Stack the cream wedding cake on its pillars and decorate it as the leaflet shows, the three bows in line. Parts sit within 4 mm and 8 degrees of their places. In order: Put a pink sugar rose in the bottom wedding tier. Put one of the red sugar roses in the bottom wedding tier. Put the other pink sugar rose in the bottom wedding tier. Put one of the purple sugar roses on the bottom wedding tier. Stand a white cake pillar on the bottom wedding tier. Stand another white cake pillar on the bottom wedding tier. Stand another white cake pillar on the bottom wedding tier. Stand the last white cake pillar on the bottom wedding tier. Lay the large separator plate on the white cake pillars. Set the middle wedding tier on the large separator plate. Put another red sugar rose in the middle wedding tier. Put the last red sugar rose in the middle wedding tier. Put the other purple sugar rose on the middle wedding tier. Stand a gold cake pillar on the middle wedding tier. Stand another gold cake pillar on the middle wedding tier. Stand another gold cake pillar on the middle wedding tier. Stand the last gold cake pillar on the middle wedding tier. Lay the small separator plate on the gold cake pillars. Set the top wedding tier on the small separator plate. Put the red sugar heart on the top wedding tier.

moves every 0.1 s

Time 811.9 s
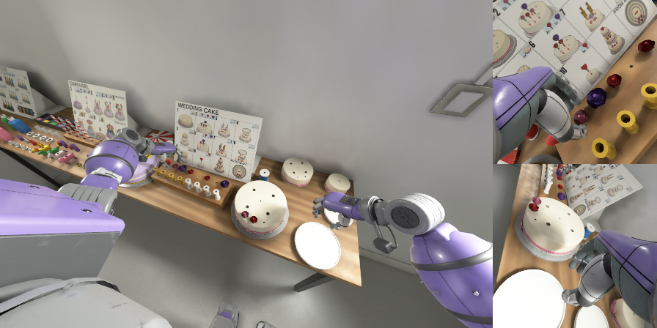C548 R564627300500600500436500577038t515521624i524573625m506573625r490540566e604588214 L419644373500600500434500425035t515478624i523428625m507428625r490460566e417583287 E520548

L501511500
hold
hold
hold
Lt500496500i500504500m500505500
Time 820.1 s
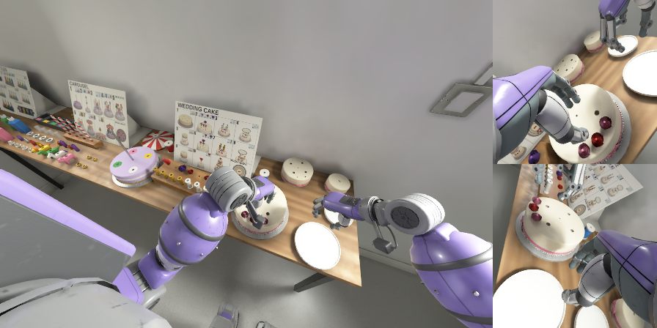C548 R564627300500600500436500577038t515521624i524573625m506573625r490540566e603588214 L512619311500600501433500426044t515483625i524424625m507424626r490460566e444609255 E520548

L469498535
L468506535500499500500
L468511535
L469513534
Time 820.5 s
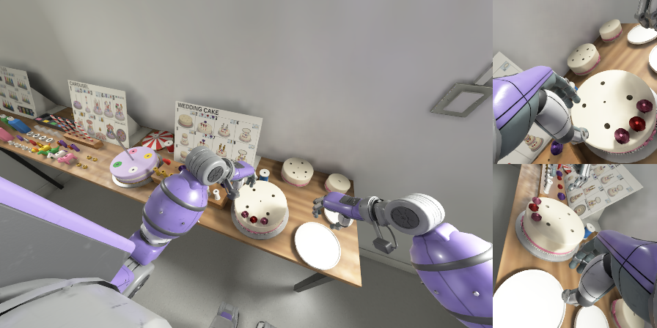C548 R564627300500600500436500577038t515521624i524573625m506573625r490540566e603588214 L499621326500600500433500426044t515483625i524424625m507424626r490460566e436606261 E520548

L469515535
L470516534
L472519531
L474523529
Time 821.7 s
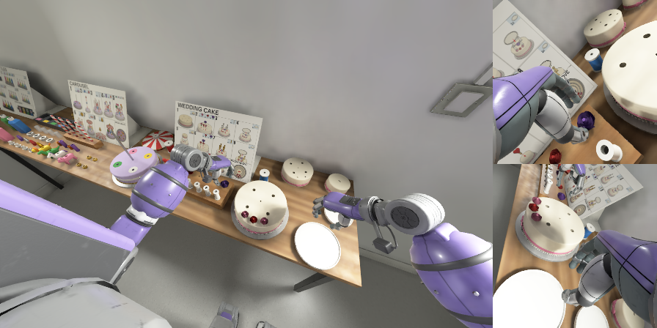C548 R564627300500600500436500577038t515521624i524573625m506573625r490540566e603588214 L480637347500600501433500425044t515483625i524424625m507424626r490460566e428602266 E520548

L500517500e507504495
L500521500
L500518500
L500511500
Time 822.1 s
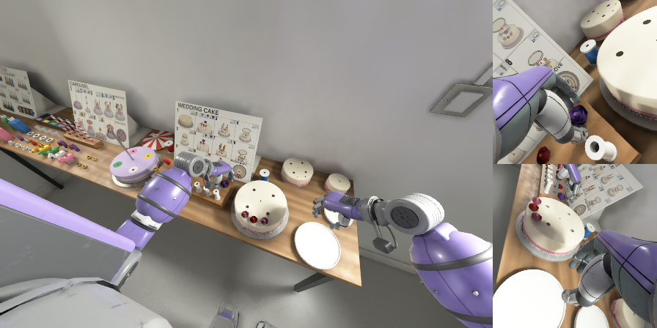C548 R564627300500600500436500577038t515521624i524573625m506573625r490540566e603588214 L480645347500600500434500425044t515483625i524424625m507424626r490460566e430603264 E520548

hold
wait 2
Lt500494500i500505500m500506500
hold
Lt500495500i500505500m500506500
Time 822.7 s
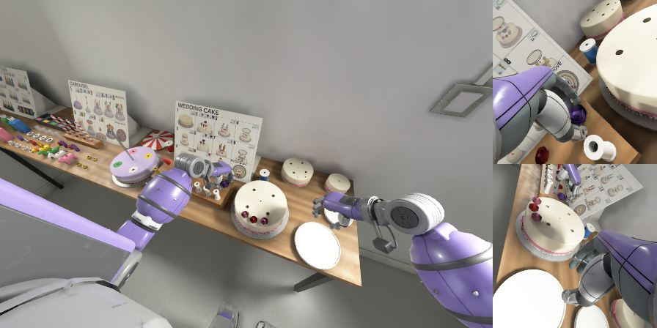C548 R564627300500600500436500577038t515521624i524573625m506573625r490540566e603588214 L480646347500600500434500425036t515479625i524428625m507429626r490460566e430603264 E520548

Lt500495500i500505500m500506500
Li500505500m500506500
Lt500500499i500505500m500501499
Lt500496499i500501500m500502499
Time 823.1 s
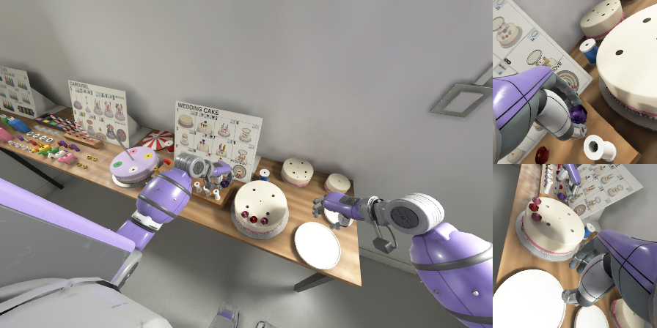C548 R564627300500600500436500577038t515521624i524573625m506573625r490540566e603588214 L480646347500600500434500425030t515478625i524432626m507432626r490460566e430603264 E520548

Lt501490498i499502499m499504498r500500498
Lt501486497i499504498m499506498r500500497
Lm500507498r500500497
L500494500i499506499r500500497
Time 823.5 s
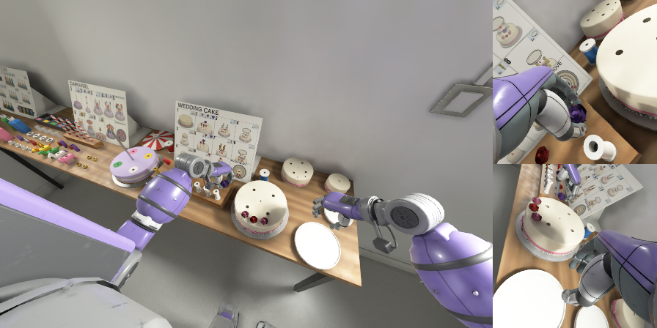C548 R564627300500600500436500577038t515521624i524573625m506573625r490540566e603588214 L480646347500600500434500425028t515475624i524432625m506433625r490460563e430603264 E520548

L500485500r500500497
L501473500r500500497
L501462499r500500497
L506457496
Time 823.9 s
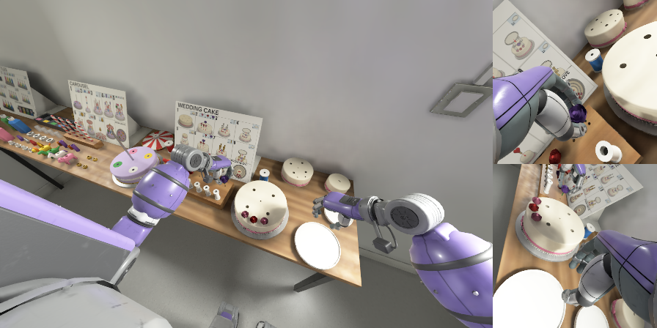C548 R564627300500600500436500577038t515521624i524573625m506573625r490540566e603588214 L480634347500600501434500425028t515475624i523432625m507433626r490459560e428602266 E520548

L515458491t500489498r500499497
L526469485
L536483479
L542499475499501500500r500499499
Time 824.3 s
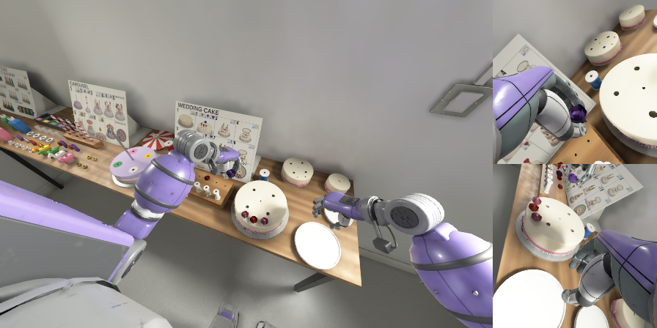C548 R564627300500600500436500577038t515521624i524573625m506573625r490540566e603588214 L490621341500600501434500425028t515475624i523432625m507433626r490459557e432602270 E520548

L544512474e527513489
L543519474
L541521475
L534518480
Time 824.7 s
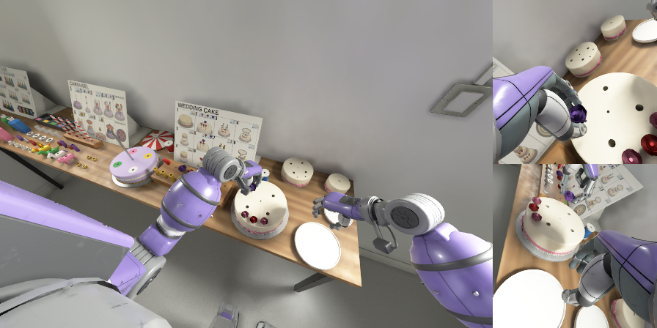C548 R564627300500600500436500577038t515521624i524573625m506573625r490540566e603588214 L509627329500600500433500425028t515475624i523432625m507433626r490458556e443607264 E520548

L523514485
L514509491
hold
hold
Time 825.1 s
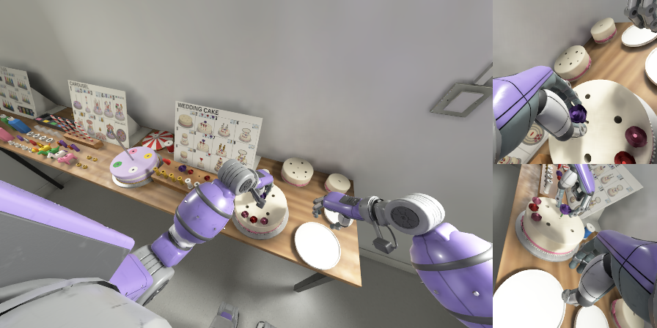C548 R564627300500600500436500577038t515521624i524573625m506573625r490540566e603588214 L516632325500600500433500425028t515475624i523432625m507433626r490458556e447609261 E520548

L500500500
hold
L500501500
L499504500499500498500
L498505500499500497500
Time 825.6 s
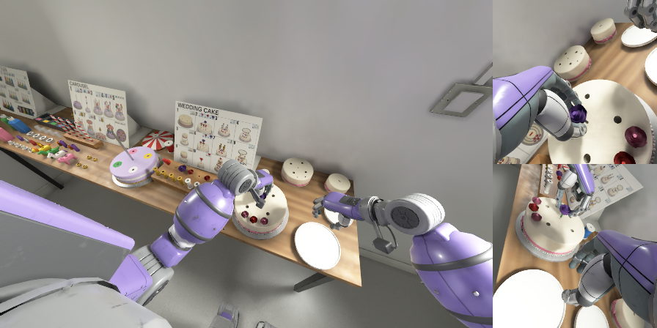C548 R564627300500600500436500577038t515521624i524573625m506573625r490540566e603588214 L516632325501600499433500425028t515475624i523432625m507433626r490458556e447609260 E520548

L499505500
L500506500
L500508500
L500509500
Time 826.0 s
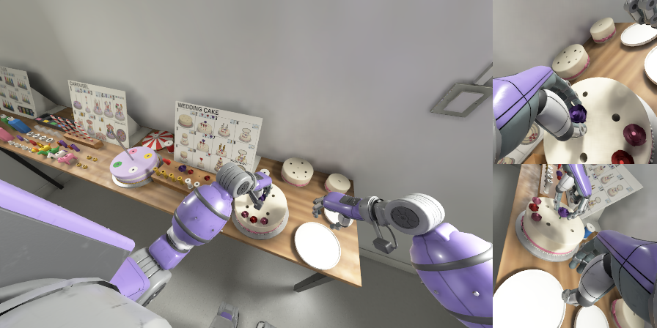C548 R564627300500600500436500577038t515521624i524573625m506573625r490540566e603588214 L516635325503600499433501425028t515475624i523432625m507433626r490458556e446609259 E520548

L500508500
L500506500
L500504500
L500503500
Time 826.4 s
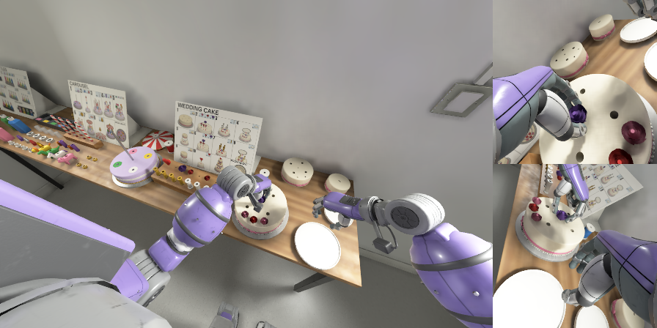C548 R564627300500600500436500577038t515521624i524573625m506573625r490540566e603588214 L516638325503600499433501425028t515475624i523432625m507433626r490458556e446609258 E520548

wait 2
Lt500491498i500504499m499504498r500499500
Lt500497500i500501500m500502500r500499500
Lt500501500i500499500m500499500r500501500
Lt500501500i500499500r500501500
Lt500502500i500498500m500498500
Lt500502500i500498500m500498500
Lt500505500i500495500m500493500r500500502
